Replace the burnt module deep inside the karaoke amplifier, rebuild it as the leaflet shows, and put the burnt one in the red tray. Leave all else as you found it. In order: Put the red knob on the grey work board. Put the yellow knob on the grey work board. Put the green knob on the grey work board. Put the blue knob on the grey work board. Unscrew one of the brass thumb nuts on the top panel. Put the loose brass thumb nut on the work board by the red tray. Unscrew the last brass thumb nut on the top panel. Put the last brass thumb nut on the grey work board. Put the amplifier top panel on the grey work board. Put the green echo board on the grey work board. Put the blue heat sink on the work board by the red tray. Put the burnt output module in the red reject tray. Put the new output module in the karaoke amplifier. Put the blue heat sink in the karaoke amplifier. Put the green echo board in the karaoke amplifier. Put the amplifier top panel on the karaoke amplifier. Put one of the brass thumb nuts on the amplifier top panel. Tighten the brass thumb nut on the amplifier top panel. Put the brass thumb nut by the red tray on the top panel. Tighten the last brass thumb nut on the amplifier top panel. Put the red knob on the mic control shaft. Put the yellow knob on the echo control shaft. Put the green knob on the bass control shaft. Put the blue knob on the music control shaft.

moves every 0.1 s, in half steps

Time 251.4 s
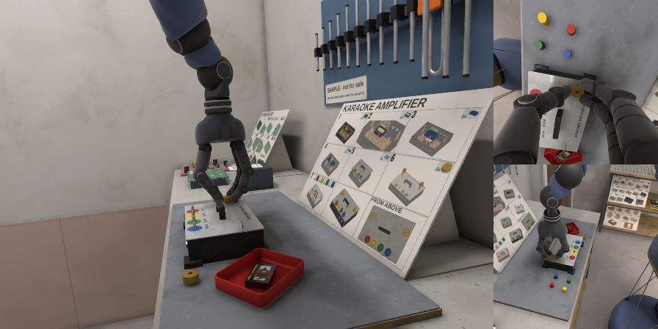C509 R488541416500600500595500532012t500482677i515516678m485517678e466392324

R497496503500574500500e566548471
R499496504500586500500i500493498m500492497e580564465
R499498504500590500500t500510496i500492497m500491496
R499496504500590500500t500511495i500492497m500490496
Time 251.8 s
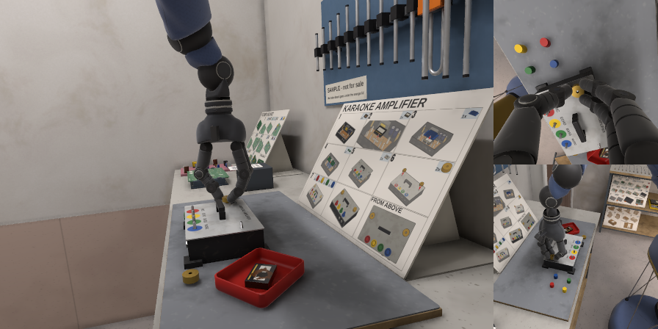C509 R488541417499600500598501479012t500483677i515516678m485517678e480402318

R499496504499588497500t500512495i500492497
R499496504498588499500
R499496502500588500500
R499496502500588500500e523524495
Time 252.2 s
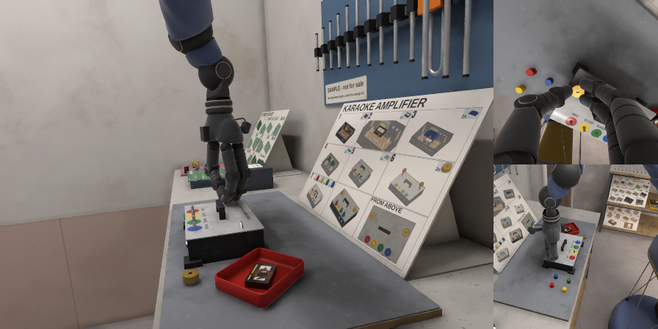C509 R488541417500600500555500417011t500483676i515516678m485517678e486409316

R499496502500588500500
R499496502498588499500
R499496502498588499500e521526498
R499496502500588500500
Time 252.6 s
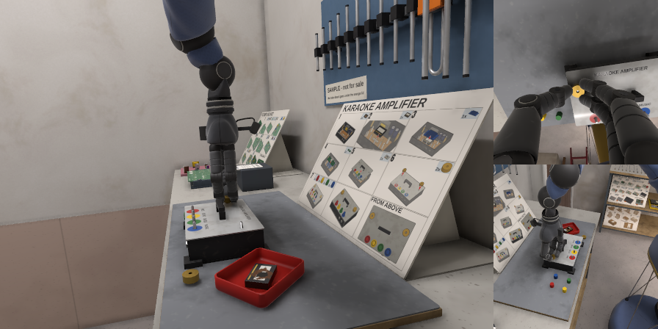C509 R489541417500600500490500400011t500483676i515516678m485517678e490414315

R500496500500588500500e521526494
R500496500500588500500
R498496499498588499500
R498496499500586500500e516524497
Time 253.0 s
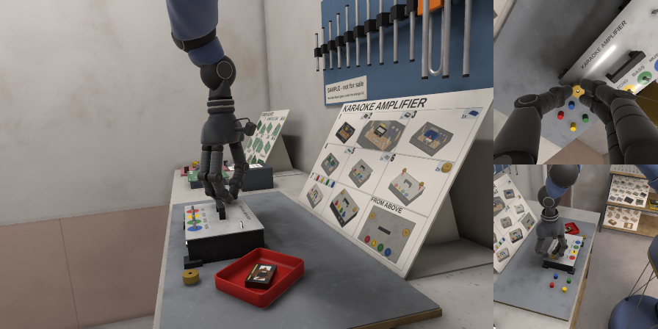C509 R489541417500600500430500429011t500483676i515516678m485517678e495419313

R498496499500586500500e505508497
R498496499500586500500e504506499
R498496499498586499500
R498496499500588500500
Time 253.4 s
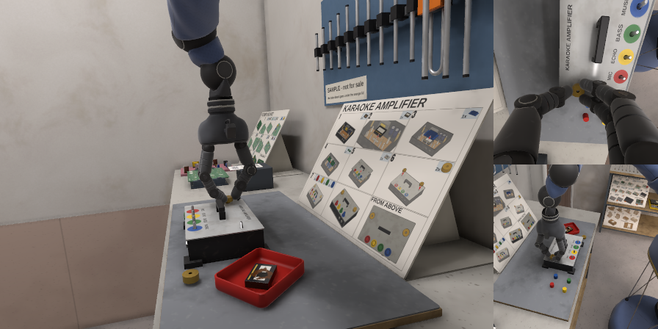C509 R489541416500600500401500487011t500483676i515516678m485517678e496421312

R497496501500588500500e516526495
R496496499500588500500t500510496i500490496m500490496
R496496501500590500500e516524497
R496496501499590502500
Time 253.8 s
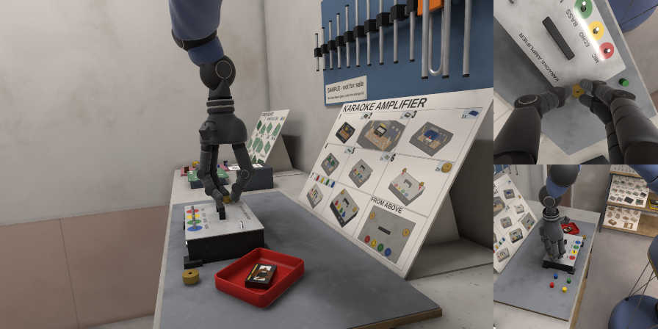C509 R489541416500600500415500553011t500483676i515515678m485517678e500427311

R496496501500588500500e514522496
R496496501500588500500
R496496501500588500500e509516499
R497498501500586500500t500511496i500493498e494490500
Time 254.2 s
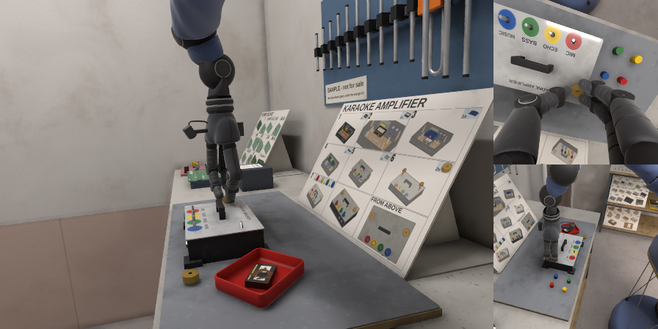C509 R488541415500600500467500594009t500483676i515513677m485516677e502430310

R495502503500586500500t500508497i500497499m500495499e496492501
R497502501500588500500t500502499i500501500m500497500
R499504502500588500500e513522498
R499504502500586500500
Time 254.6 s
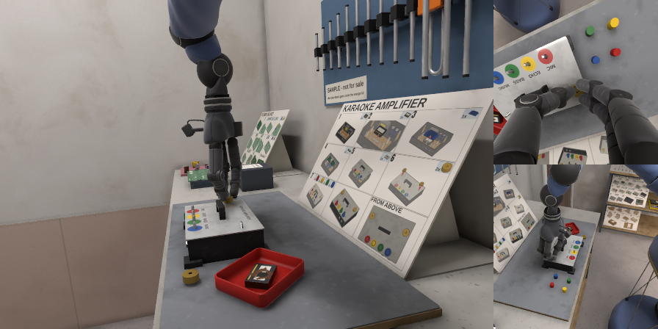C509 R487540416500600500532500595002t500488674i515509676m485516678e502430311

R499504502500584500500e507512498
R500504500500556500500e501500498
R498504499500522500500t500501501i500501501m500496499
Rt500502500i500500501
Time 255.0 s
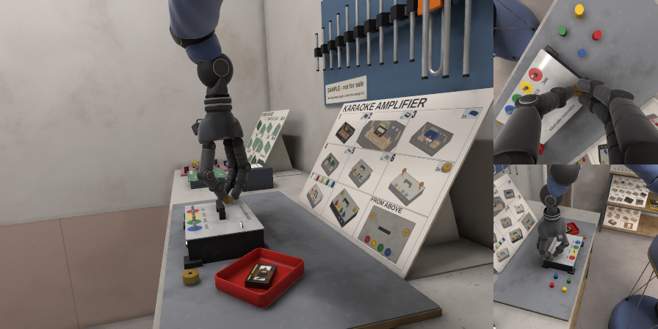C509 R488540416500600500568500573004t500487674i515511676m485516678e502430311

Rt500503499m500495498
R497498501500500500500t500504499i500499499m500494498
hold
Rt500504499i500498499m500494498
Rt500504499i500497499m500493498
R497498501500500500500t500505498m500493497
